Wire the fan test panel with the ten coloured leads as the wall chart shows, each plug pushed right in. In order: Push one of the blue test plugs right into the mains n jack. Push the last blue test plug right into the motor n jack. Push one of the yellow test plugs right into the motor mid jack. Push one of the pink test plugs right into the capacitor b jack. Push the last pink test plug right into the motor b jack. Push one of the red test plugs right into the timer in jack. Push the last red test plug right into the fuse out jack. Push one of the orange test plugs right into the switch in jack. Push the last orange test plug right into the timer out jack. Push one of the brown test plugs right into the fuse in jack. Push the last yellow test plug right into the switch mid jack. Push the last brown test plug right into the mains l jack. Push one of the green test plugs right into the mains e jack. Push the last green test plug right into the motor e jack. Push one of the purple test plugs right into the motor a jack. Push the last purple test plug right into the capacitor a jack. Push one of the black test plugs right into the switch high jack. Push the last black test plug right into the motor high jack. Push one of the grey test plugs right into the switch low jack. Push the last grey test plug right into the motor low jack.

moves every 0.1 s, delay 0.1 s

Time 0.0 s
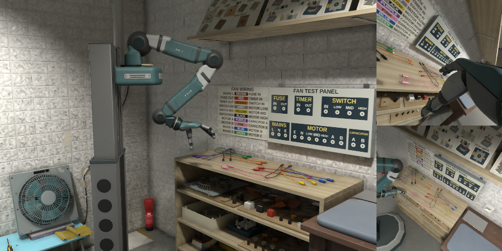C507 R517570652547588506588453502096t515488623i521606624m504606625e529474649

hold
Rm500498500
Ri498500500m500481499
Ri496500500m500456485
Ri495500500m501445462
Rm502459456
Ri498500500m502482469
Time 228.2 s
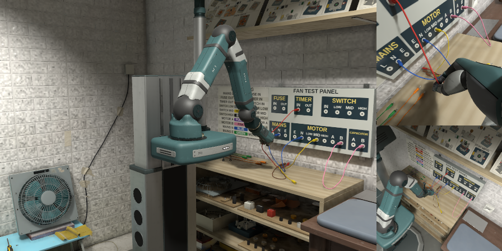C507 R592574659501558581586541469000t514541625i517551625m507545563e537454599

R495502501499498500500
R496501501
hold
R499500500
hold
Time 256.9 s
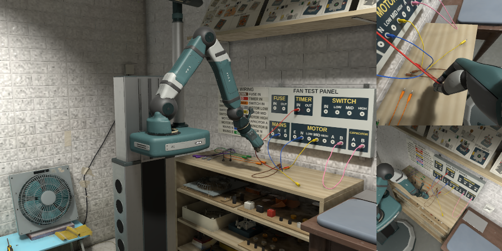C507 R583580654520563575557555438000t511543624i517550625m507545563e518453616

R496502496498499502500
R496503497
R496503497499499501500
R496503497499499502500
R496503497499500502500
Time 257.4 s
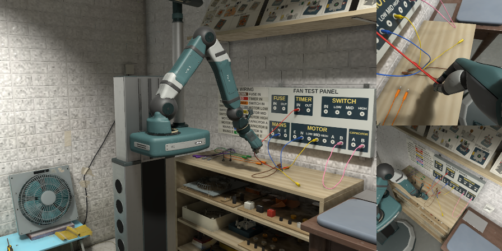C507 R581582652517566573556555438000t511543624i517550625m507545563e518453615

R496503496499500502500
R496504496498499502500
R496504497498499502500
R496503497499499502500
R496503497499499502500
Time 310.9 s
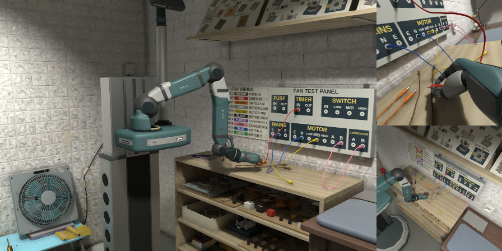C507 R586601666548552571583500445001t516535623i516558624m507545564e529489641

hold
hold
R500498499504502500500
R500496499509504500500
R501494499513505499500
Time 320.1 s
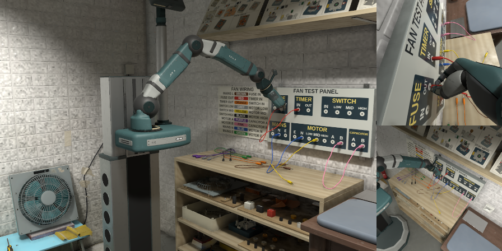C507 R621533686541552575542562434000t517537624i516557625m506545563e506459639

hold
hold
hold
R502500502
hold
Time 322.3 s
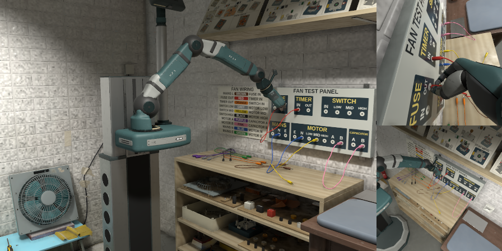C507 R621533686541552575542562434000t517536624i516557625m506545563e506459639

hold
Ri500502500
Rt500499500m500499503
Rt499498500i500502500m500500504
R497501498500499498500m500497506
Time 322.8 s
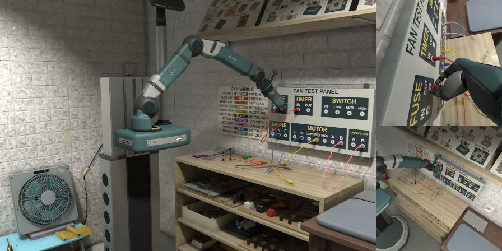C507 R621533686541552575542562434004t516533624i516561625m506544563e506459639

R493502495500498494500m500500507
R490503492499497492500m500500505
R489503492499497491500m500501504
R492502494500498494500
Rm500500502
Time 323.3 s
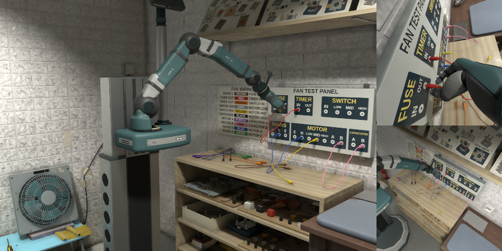C507 R618534683544548576551556435006t516531624i516562625m506543572e503456637

R499500499500500499500
hold
R500500500t499503500i500496500
hold
hold
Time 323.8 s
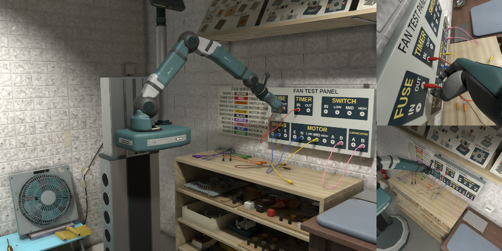C507 R617534683545546577553555436006t515532624i516562625m506543574e502455637

Rt500503500i500496500
Ri500496500
Rt500503500i500496500
Rt500503500i500496500
Rt500501500i500501500
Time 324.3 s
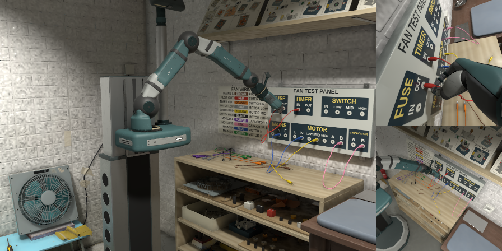C507 R617535683545546577553555436000t515536624i516556626m506543574e502455637

Rt501506498i501493497m500500499
Rt502515495i503484494m500500497
Rt502520492i504479491
Rm500500497
Rm500500497
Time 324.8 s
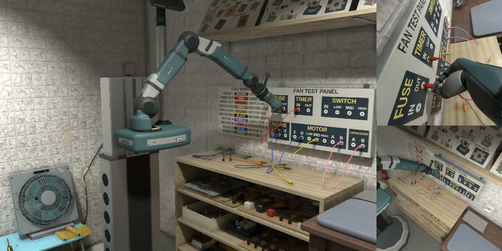C507 R617535683545546577553555436000t515538624i516553625m506543571e502455637

R501500501t502516494i503484493m500500497
R502499502t501510497i502490496m500500497
R503499503t501509497m500500497
R504499504t501511497i502488496m500500497
R506499505500499500500t502513496i502486495m500500497
R507499506t503516494i503484493
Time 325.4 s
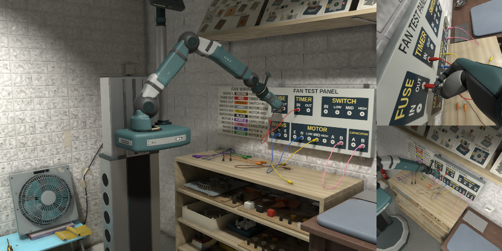C507 R617534683545546577553555436000t514537624i517554625m506544566e502455637

R508499508t504518493i504481492m500501498
R509499509t504520492i504480491
R508499508m500501499
R508499509
hold
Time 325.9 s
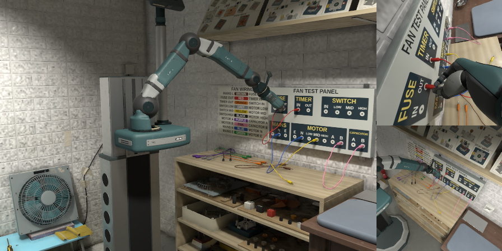C507 R619534684544547577553555436000t512538624i517552625m506545563e504457638

R508500509500499499500
hold
hold
hold
hold
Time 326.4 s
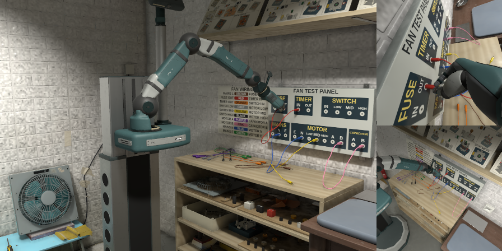C507 R619534684544547577553555436000t511538624i517552625m506545563e504457638

hold
R503501505
R499502502500500499500t505514495i502488495m500500502
R499502502t504502499i500501499m500500504
R499500501t503496500i499508500m500498508
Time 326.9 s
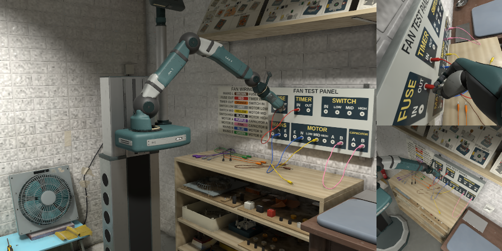C507 R619534684544547577553555436000t512537624i517552625m506545563e503456637

R497495495500501500500t503490501i499515501m500499508
R493489488t502488501i498516501
R483487481498500499500t500493500i499509500
R474489482495497498500t500498500i500502500m500500502
R471494493492492498500i500498500
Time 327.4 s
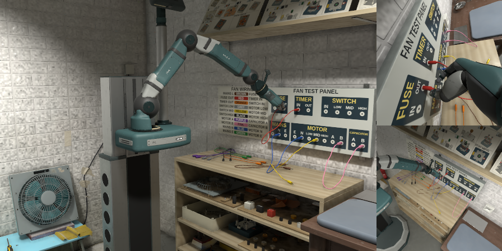C507 R615531679545548576553554435014t515527625i515568625m506544573e498452635

R473499505489487497500
R475502513488485497500
R476503515489485497500
R478503514489485496500
R479505514489485496500
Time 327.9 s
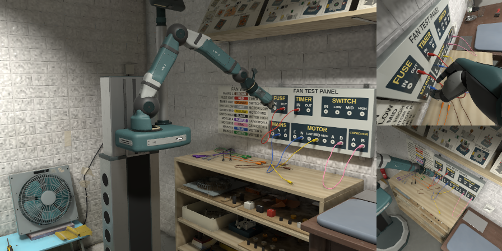C507 R600530680531559574570539440013t515527625i515566625m507543574e489447633

R482507513489485497500
R484508512489485497500
R486509511488485496500
R488510509488485496500
R490511508489486497500
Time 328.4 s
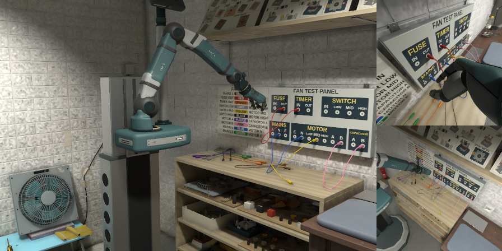C507 R590535686516573566587521456013t515527625i515566625m507543574e486446634

R491512508489486497500
R492513508489486496500
R493514507489486496500
R495515506488485496500
R495515505488485497500
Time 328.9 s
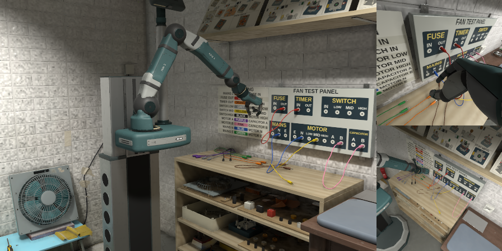C507 R585542690505585552597508478013t515527625i515566625m507543574e487447636

R495515506488485497500
R495515506489485496500
R496516505489486496500
R496516505489486496500
R496516506489485496500
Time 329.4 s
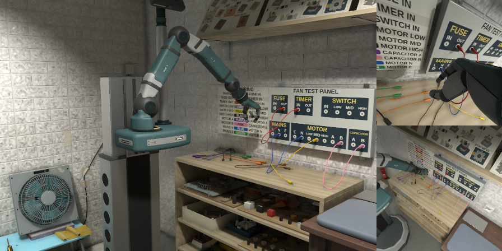C507 R583551692500595532600499505013t515527625i515566625m507543574e491449639

R497516506489485496500
R498517505490486496500
R499519504490486496500
R499520504489485496500
R500520504489485495500
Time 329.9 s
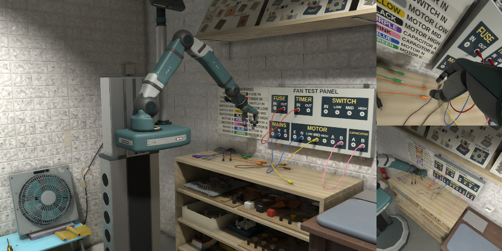C507 R582560693501599513594495533013t515527625i515566625m507543574e496453643

R502522504490485495500
R504523504490485495500
R505524504490485496500
R505523504490486496500
R504520502492488496500
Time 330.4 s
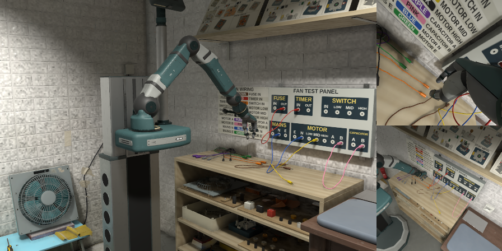C507 R584573695508599493581497559013t515527625i515566625m507543574e503459648

R503516501494491496500
R501509501497495498500
hold
R500499500
R500499500500500500500
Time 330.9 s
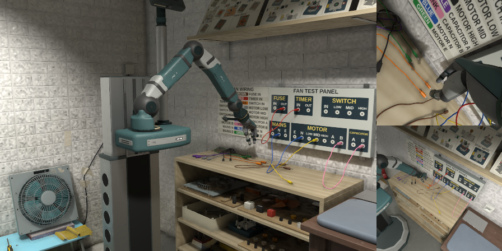C507 R585580695514598486571500570013t515527625i515566625m507543574e507463650

R501501500
R506508499
R512515498500501500500
R519524498500501500500
R523530498499501499500
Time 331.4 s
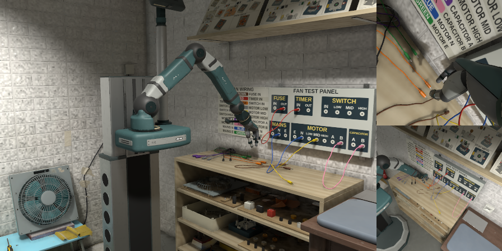C507 R589584695514598485572500569013t515527625i515566625m507543574e509466651

R524530497500501499500
R522527497500502499500
R517522498
R512516499
R506508499
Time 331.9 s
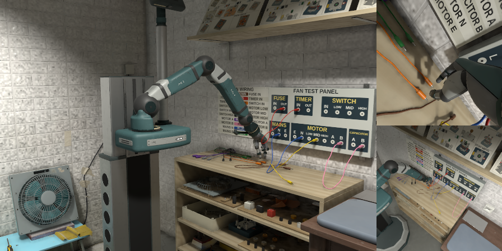C507 R600599694515598484574500568013t515527625i515566625m507543574e520480654

hold
hold
R500499500500500500500
hold
R500500501t500505500i500495500
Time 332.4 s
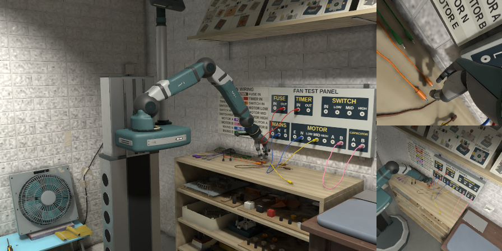C507 R601600694515598484574500568013t515527625i515566625m507543574e521482654

R501503506
R502507511501499500500t500505500i501495500
R501509510t500505500i501495500
R501509507t500505500i501495500
R500506504t499505500i500495500
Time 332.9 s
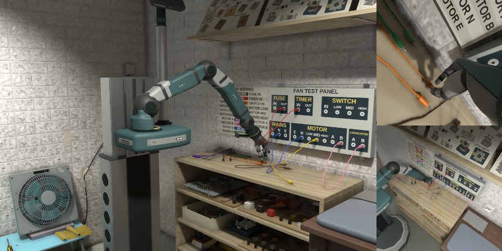C507 R602603698515598485573500568003t516534625i516560626m507543574e522485656

Rt499505500i500495500
R500499500500500500500t500505500i500495500
Rt500499500i500501500
R500501500t500498500
R500502500t500495500i499505500
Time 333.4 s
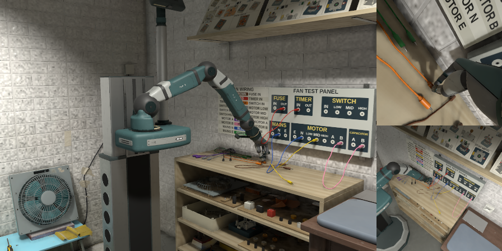C507 R602604698515598485573500568000t515538625i516555626m507543574e523487656

R500502500
R500503500t500495500i499505500
R500503500
R500503500t500496500i499504500
R500503499t500496500i499504500
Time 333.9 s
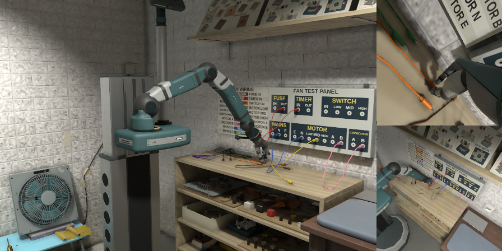C507 R602605698515598485573500568005t515532625i515561626m507544574e523488657

R500504499t500496500i500504500
Rt500497500i500504500
R499502500t500497500
Ri500503500
Rt501497500
Rt501497500i500503500
Rt501497500
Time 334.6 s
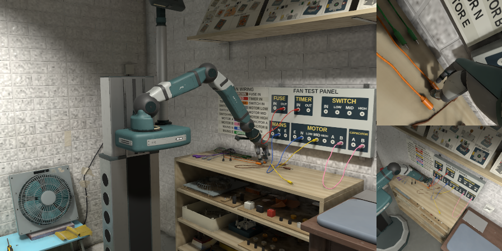C507 R602606698515598485573499568011t515528624i515566625m507544574e523489657

Rt501503500i500497500
hold
hold
Rt500504500i500495500
Rt500504500
Rt500504500i500495500
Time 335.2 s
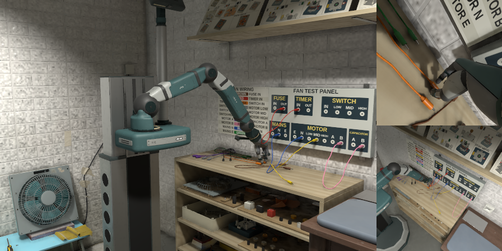C507 R602606698515598485573499568007t515531624i515563626m507543574e523489657

Rt500504500i501494500
Rt500504500i501494500
Rt500504500i501493499
Rt500499500i501492499
Rt500502499i501494498
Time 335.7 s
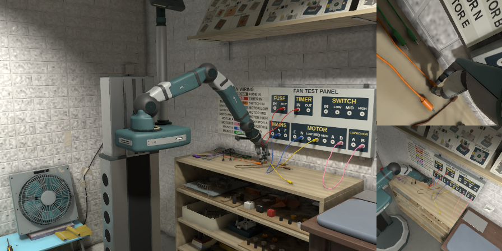C507 R602606698515598485573499568001t515535625i516559626m507543574e523489657

Rt501507498i502491497m500500498
R499503499499499500500t502511496i502490496m500500497
R499502501496494497500t501511497m500500497
R498502503493489494500m500500497
R498502504492486492500t501509498m500500497
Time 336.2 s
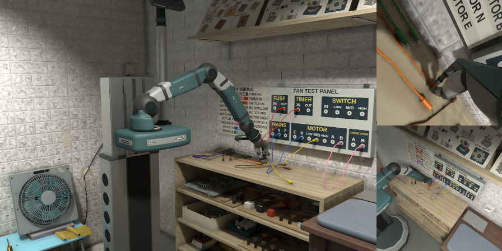C507 R602606699519597483569499573000t515535624i516556626m507544571e523489657

R499502504492486491500m500500497
R499502504492486490500
R499503504493486489500t501510497m500500497
R499503504493487489500
R499503504494488488500
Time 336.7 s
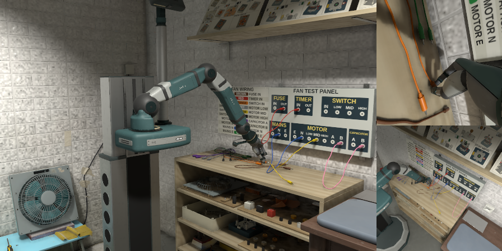C507 R603606700542588477548500588000t515535625i516556625m507544567e522489659

R498503504494488487500t502511497i501492498m500500497
R498503503494489486500
R498504503495490486500
R499504503495491485500t503509497i501490497m500501498
R499504503495491485500
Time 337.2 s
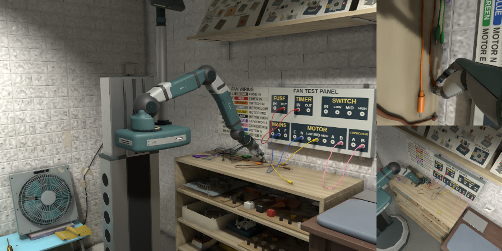C507 R603607702566572480530499596000t514536624i516557626m507544564e522491661

R499504503496492485500t502507498i501492497m500501499
R498504501498495490500t500502499i500498499m500499501
R499502500t500499500i500501500m500499501
Rt500497500i500503500
Rt501495500i500504500
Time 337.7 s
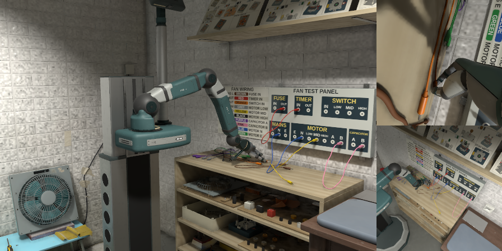C507 R604607703579559483521500598001t514535624i516559626m507544564e523495662

hold
Rt500498500i499504500
Rt500501500
hold
R499500500
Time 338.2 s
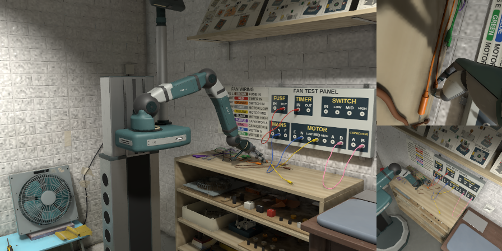C507 R604607703579559483521500598007t514531624i515563626m507544564e523495662

R497501500t501505500i501493499m499500511
hold
Ri501492499
R500501500t501500500i500497499
Rt501504498i501494498m500500499
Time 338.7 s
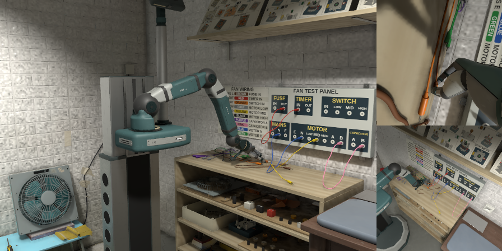C507 R603607704579558484521499598002t515535624i515560626m506544574e523495663

Rt501509497i502491497m500500497
hold
Ri502491497m500500497
Rm500500497
Rm500500497
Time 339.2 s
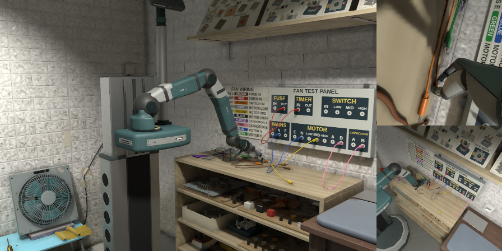C507 R603607704579558484521499598001t515536624i516559626m506544571e523495663

Ri501491497m500500497
R499500499t501510497i501489496m500500497
R498496500t501513496i502487495m500500497
R498490500t502511496i502489496m500500497
R498484500t501507498i501494498m500500497
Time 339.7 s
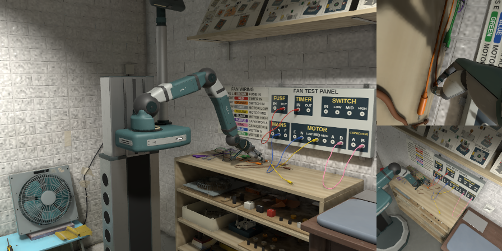C507 R603606704579559484520500598000t515536624i516557625m506544566e523494663

R498483500t501506499i501495499
R499489500
Rt501506498
hold
hold
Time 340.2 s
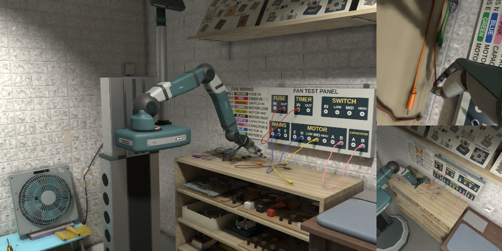C507 R602601704579559484520500598001t515536624i516558626m506545564e521489662

R491496494
R480493488499500500500
R471488482497499501500
R466484478494498503500
R468481479490497506500t501508498i501493498
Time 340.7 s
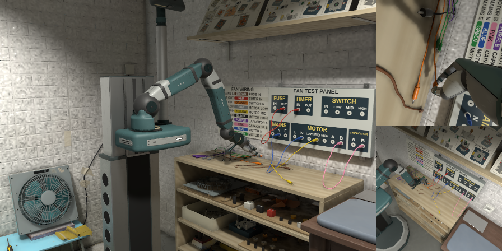C507 R592597698579559483519503598001t515535624i516558626m506544564e518483660

R473480482487495508500t501509497i501491497
R478480486485494509500t501511497i501489496m500500499
R481481488485493510500t502512496i502488495
R483482488485493510500t502513495i502487495
R483481488485493510500t502514495i502487495
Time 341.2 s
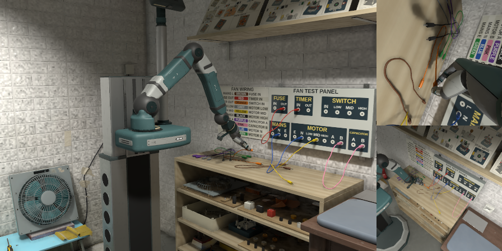C507 R579587690572565475506529596000t515536624i516557625m506545563e507465654

R483479488486492510500
R483476487486491509500
R483469483487491508500
R483463479488491507500
R486459476490491503500
